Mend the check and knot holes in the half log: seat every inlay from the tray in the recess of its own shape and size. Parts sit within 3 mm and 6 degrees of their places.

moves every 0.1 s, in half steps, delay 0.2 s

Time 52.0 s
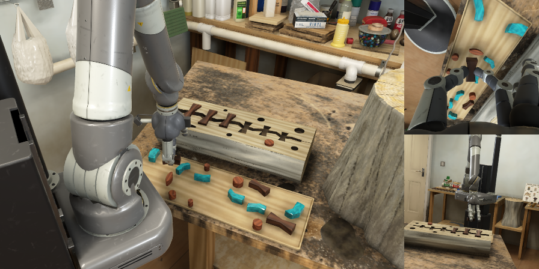C535 R482666459500600506500494600009t500482675i530611668m500514678r470611667e467515400

R608490538500462500500i500498501r500492505
R607490540501462498500i500497502r500492505e550522525
R607490540501462498500i500496502r500493504
R607488540501462498500
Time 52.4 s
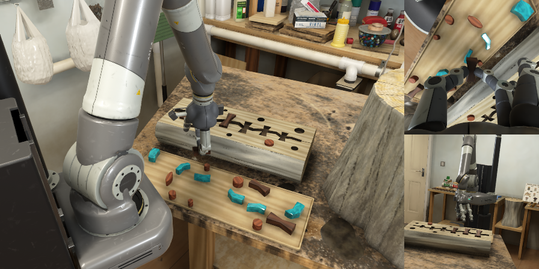C535 R503664467497600506474494596009t500482676i530606671m500514678r470603672e477518404

R609488541501464498500
R607490540500464500500i500497501r500498501
R606490542500462500500i500496502
R607490540501462498500
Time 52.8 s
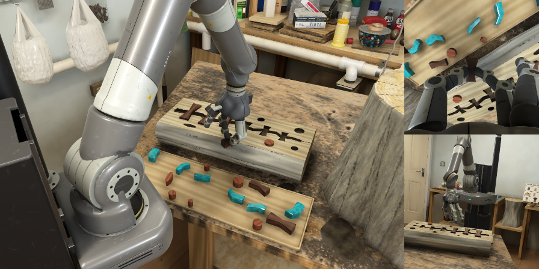C535 R530661477496600505445494583009t500483676i530601674m500514678r470598675e494527410

R607490540501462498500i500496502
R607490540501462498500
R603492540503464499500
R595494537503466499500
